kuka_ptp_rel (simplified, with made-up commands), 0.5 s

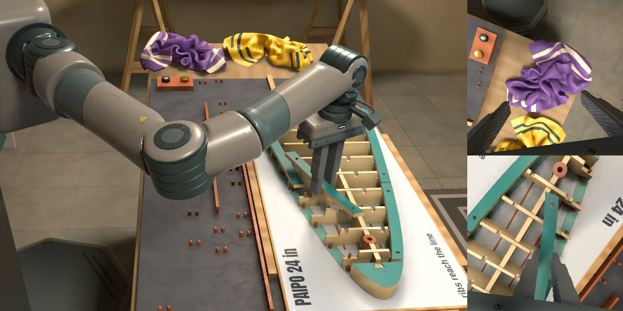R joints 87 89 -73 92 -89 104 100, 444 -680 964, 0 0 -100, -99 11 0, 20. L joints 118 30 -99 85 -67 97 -126, 639 172 1105, 0 0 -100, 0 100 0, 128. Torso joints 620. Base. Camera -235 -1266 1620, 50 66 -56, 81 -58 4

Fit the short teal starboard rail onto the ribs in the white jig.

R: PTP_REL {A1 -2.15, A2 4.21, A3 -0.16, A4 -3.87, A5 -0.78, A6 -2.27, A7 -1.12}
R: GRIP(0.5)
L: PTP_REL {A1 -0.07, A2 -0.01, A3 -0.02, A4 -0.15, A5 -0.03, A6 0.00, A7 -0.13}
